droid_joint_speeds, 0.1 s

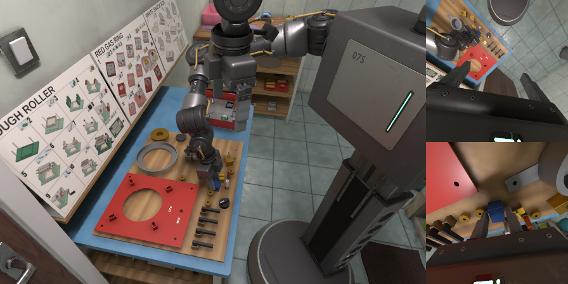R joints 71 33 -102 98 -66 -7 13, 428 -201 39, -16 14 -98, -64 -76 0, 37. L joints 143 -9 -118 89 -52 53 -167, 455 -47 487, 0 0 -100, 0 100 0, 110. Torso joints 853. Base. Camera 621 331 779, -24 -69 -69, -94 33 0

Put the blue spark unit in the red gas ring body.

[0.00, 0.01, 0.00, 0.00, 0.00, 0.00, 0.00, 1.00, 0.00, -0.01, 0.00, -0.01, 0.00, 0.00, 0.00, 0.00, 0.000, 0.000, 0.000, 0.00]
